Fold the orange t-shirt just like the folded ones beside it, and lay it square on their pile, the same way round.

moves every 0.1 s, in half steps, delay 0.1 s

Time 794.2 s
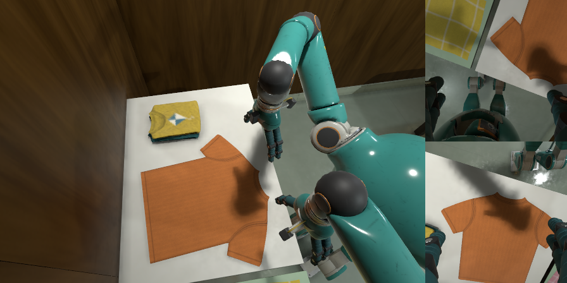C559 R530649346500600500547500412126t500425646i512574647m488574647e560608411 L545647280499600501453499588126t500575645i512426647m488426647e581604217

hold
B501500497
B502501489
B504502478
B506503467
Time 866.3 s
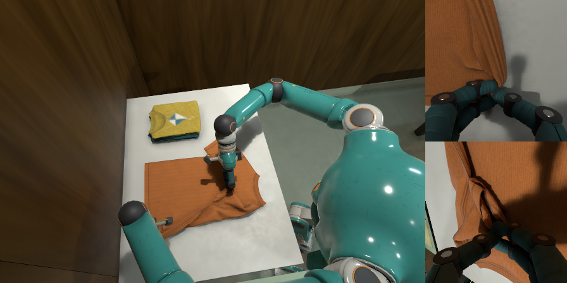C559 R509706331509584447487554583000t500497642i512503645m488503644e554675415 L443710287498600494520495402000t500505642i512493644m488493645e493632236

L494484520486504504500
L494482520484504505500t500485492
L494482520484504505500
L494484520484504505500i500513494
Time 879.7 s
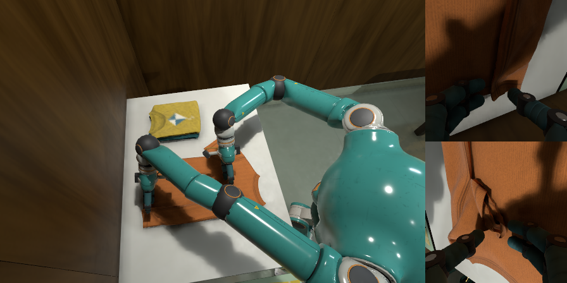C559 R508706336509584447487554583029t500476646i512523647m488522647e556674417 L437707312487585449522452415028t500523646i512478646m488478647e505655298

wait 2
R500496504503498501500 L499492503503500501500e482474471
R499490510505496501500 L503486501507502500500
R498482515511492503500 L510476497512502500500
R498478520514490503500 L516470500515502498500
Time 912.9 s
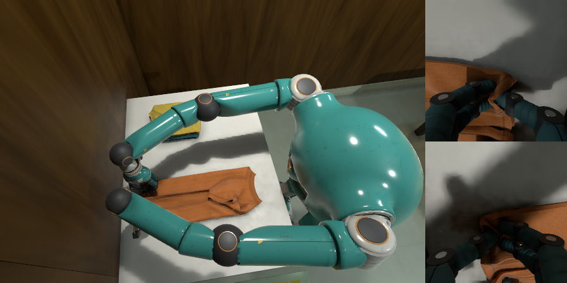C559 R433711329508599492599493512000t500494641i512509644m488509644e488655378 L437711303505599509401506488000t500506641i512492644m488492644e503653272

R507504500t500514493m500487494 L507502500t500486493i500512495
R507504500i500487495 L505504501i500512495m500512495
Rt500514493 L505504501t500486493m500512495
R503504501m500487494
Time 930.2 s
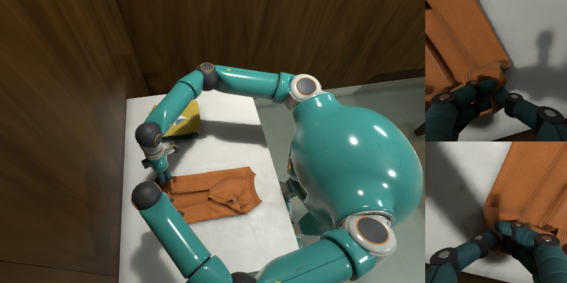C559 R448696335497600491558494419000t500495642i512507645m488508645e489647404 L453696301495599509463507407000t500506642i512493644m488492644e510644245

R515486502500500504500 L515484502499502505500
R521480504500498504500 L518482503499502505500
R525476503500498507500 L525476503499502505500e510476482
R530472503500498507500 L530472503500502507500
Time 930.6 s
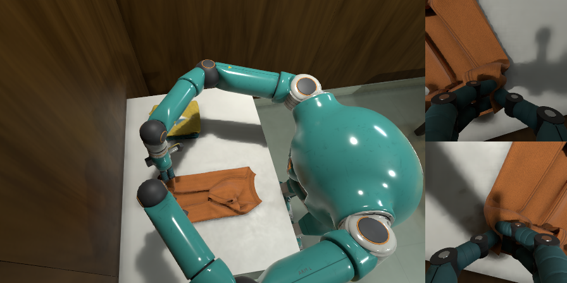C559 R452693336494599490559496419000t500495642i512507645m488508645e490644408 L456693302492599508462504408000t500506642i512493644m488492644e512641242

R533470504500498507500 L533470504498502508500
R533468504500498507500 L533470504498502508500
R531470505498498508500e511476522 L531470505500502507500
R531470505498498508500 L531470505500502507500
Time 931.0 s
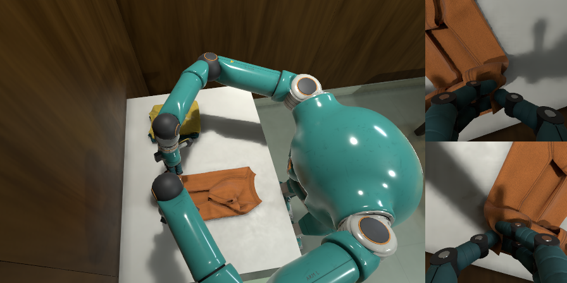C559 R459686337488599490560499420000t500495642i512507645m488508645e492640413 L463686303485599507461501408000t500506642i512493644m488492644e515636238

R534470505500498507500 L531470505498502508500
R534470505500496507500 L533472504498502508500
R531470505501496509500 L533470504498502508500
R531470505501498509500 L533470504500502507500
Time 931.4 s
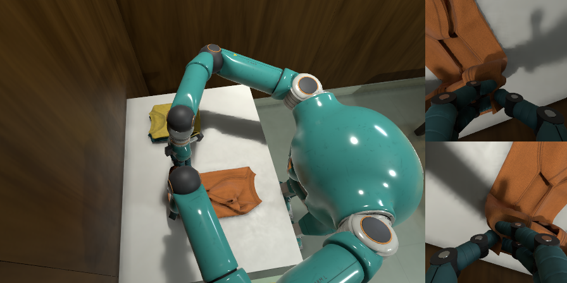C559 R465681338482598489561502421000t500495642i512507645m488508645e493637416 L469681304480598506459498409000t500506642i512493644m488492644e517633235

R533470504500498507500 L531470505499504505500
R531472505500498507500 L530470503497502507500
R526476505499498505500 L528476504497502507500
R523478503500498504500 L523480503499502505500
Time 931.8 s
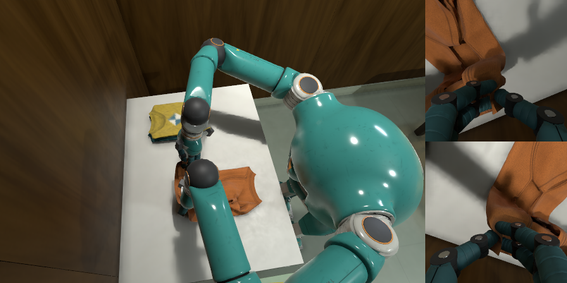C559 R472674339476596488562506422000t500495642i512507645m488508645e495633418 L476674305474596505458494409000t500506642i512493644m488492644e519629233

R515484502 L515484502500502504500
R510490501499500503500 L510490501
R505494501 L505496501
hold
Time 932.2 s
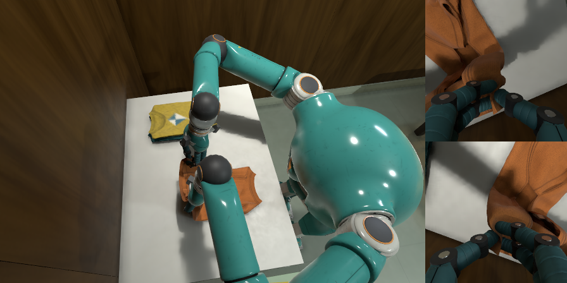C559 R476670339473595488563508422000t500495642i512507645m488508645e496631420 L480670305471595506457492410000t500506642i512493644m488492644e521627232

L500500500
hold
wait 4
R499500498
R496500498 L497500499 B498500500
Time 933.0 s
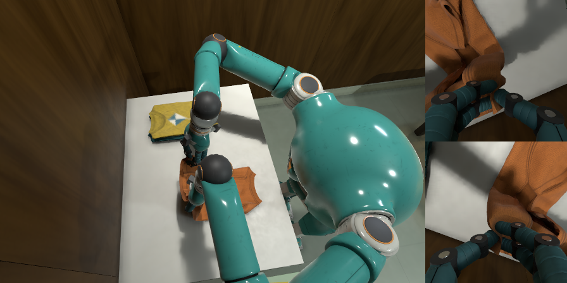C559 R476670339473595488563508422000t500495642i512507645m488508645e496631420 L480670305471596506457492410000t500506642i512493644m488492644e521627232

R493500500 L492500498 B496500500
R490500499 L490500499 B495500500
R487500498 L487500498 B494500499
R484500496 L484500496 B492500499
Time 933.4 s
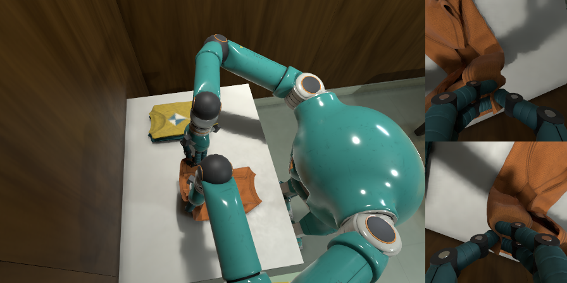C559 R476670339473595488563508422000t500495642i512507645m488508645e497631419 L480670305471596505457492410000t500506642i512493644m488492644e522627233

R481500495 L482500497 B490500499
R481500495501498502500 L481498495499498503500 B489500500
R476500496 L478498495 B488500499
R474500495 L474500495 B487500499
